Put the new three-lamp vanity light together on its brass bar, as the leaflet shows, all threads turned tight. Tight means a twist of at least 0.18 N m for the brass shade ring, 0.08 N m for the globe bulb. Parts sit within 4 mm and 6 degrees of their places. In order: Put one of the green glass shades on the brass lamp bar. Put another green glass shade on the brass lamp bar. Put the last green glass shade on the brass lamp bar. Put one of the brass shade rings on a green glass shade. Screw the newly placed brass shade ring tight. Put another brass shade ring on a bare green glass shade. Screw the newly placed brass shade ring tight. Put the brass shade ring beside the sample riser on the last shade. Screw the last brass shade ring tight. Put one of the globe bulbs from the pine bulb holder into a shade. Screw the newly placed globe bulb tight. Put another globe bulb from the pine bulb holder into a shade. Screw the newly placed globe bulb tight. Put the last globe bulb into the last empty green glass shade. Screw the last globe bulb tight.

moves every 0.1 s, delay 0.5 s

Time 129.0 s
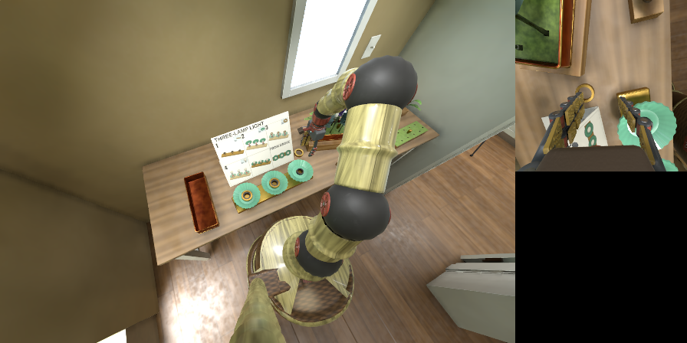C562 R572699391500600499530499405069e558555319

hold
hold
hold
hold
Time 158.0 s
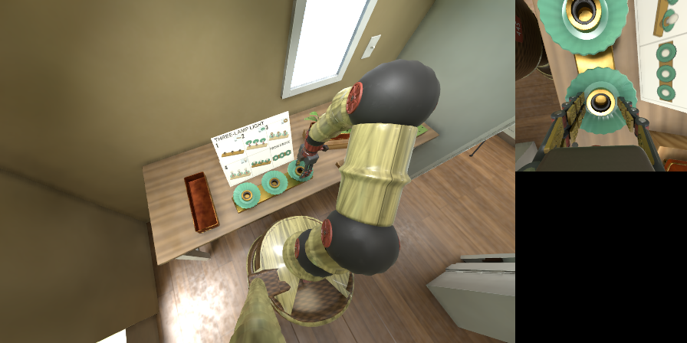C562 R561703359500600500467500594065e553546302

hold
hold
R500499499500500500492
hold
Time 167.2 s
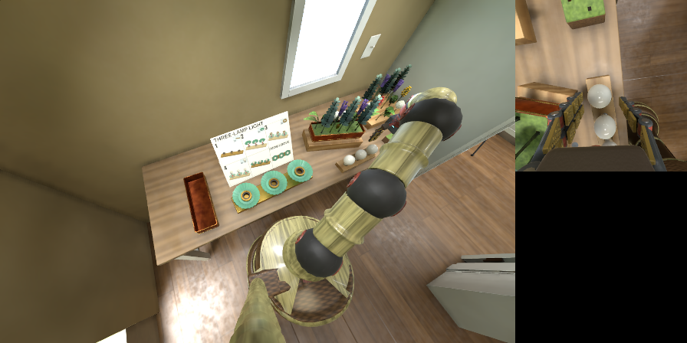C562 R670695394500600500535500406071e606580323

R499498499500483499500
R499498499500482499500
R499498499500482500500
R499498499500483500500
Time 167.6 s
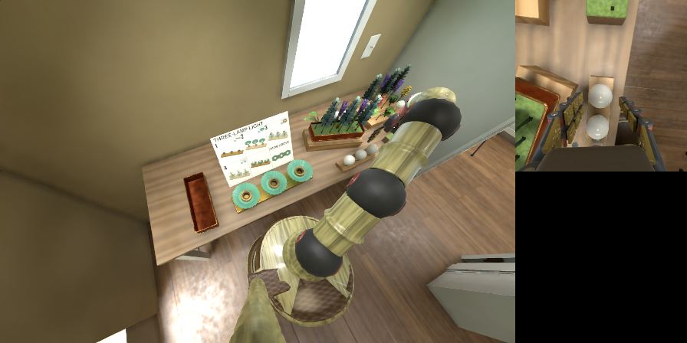C562 R670695394500600500557500418071e606580324

R499498499500483500500
R499499499500484500500
R499499499501486500500
R499499499501491500500
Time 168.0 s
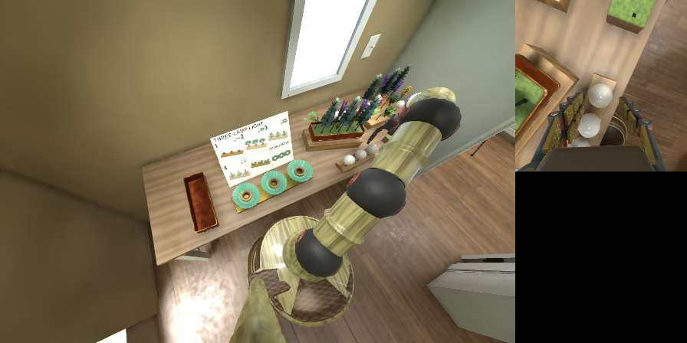C562 R670696394500600500577500436071e606580324

hold
hold
R499507499
R499516499
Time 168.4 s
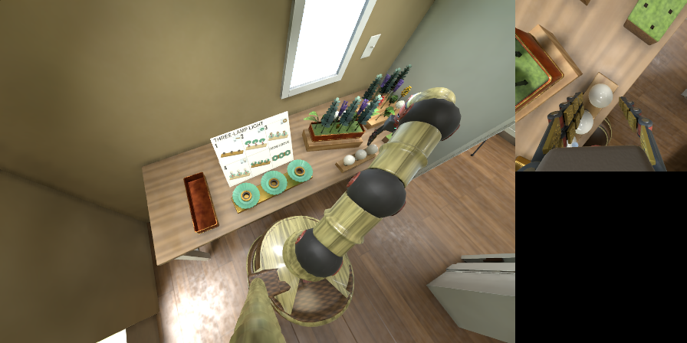C562 R670696395500600500590500456071e606581324

R499521499499500500500
R499518499
R499514499
R499510498
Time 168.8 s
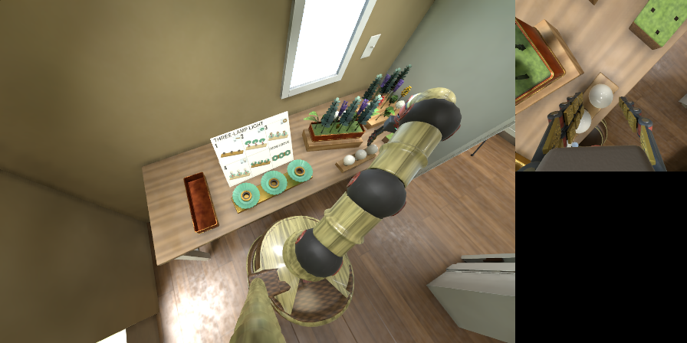C562 R670696395500600501592501461071e606580324

R499504499
hold
R499498499
R499498499500500500482
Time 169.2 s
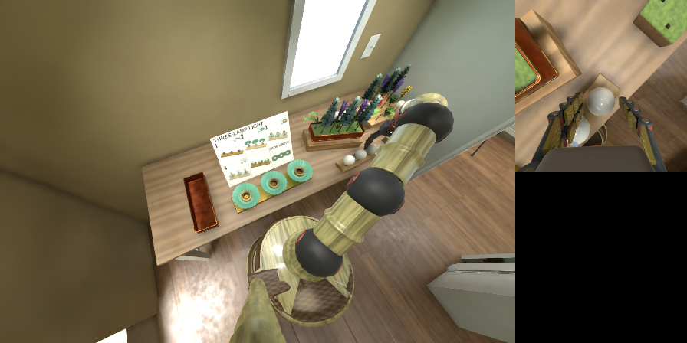C562 R670705395499600499592500461071e608585325

hold
hold
hold
hold
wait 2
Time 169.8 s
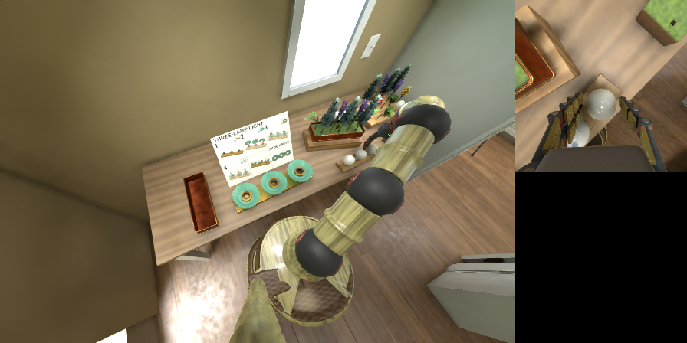C562 R670708395500600500592500461071e608587326

hold
R499498498501500499496
hold
R499498498500500500500
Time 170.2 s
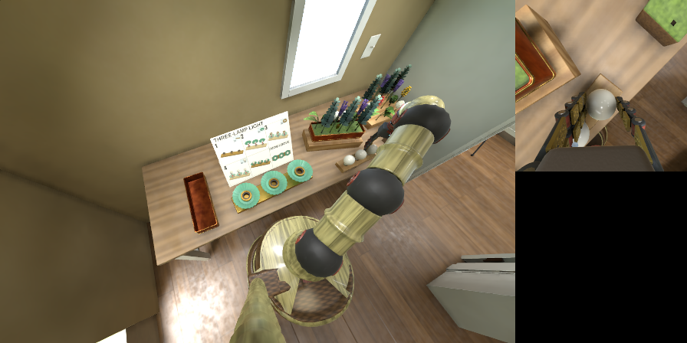C562 R670708395500600500592500461056e608587326

hold
R500498499
hold
hold
hold
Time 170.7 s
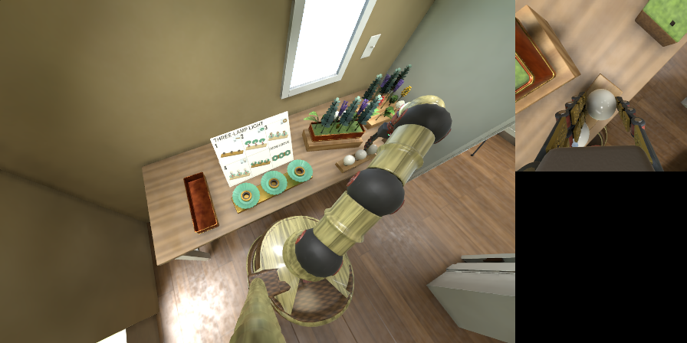C562 R670708395500600500592500461056e608586326

R499482499
R498465498500498500500
R494450495500491500500
R486448488500485500500
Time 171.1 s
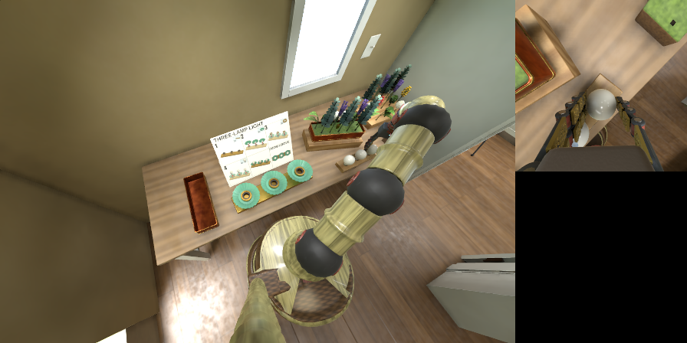C562 R670708395500600500592500461056e608587326

R477451481500482500500
R468460473499481500500
R462473467499481500500
R458483464499481501500
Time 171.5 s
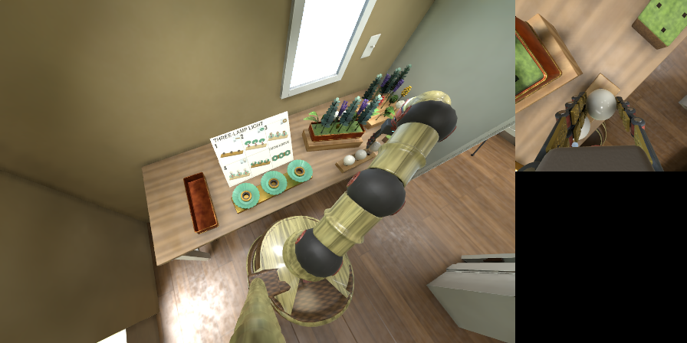C562 R669699394500600500593500463056e607583324

R456491463499481501500
R454495464499482501500
R452498465499482500500
R450499467499481500500
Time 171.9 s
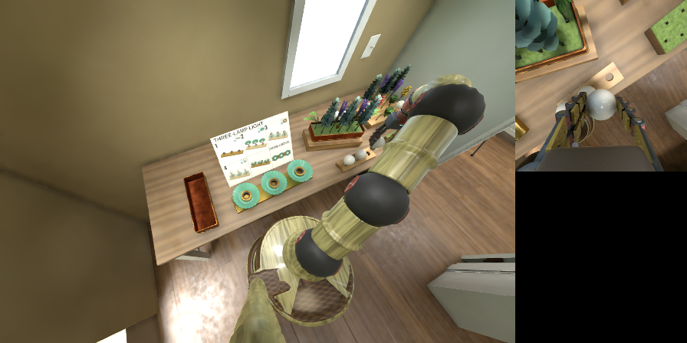C562 R659681386501600501599499489056e598566316

R448499471499481501500
R447499476499481501500
R445499481499481501500
R444499485500481501500
